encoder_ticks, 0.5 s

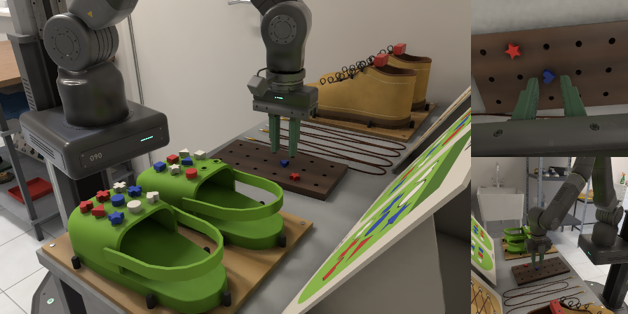R joints -29 44 95 0 41 -74, 500 165 45, 0 0 -100, -97 -22 0, 26. Torso joints 418. Camera 926 -365 365, -65 61 -45, 70 72 -4
1723,2550,3123,2048,2517,1202,26,418

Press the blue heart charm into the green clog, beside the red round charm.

1723,2583,3126,2048,2481,1202,26,418
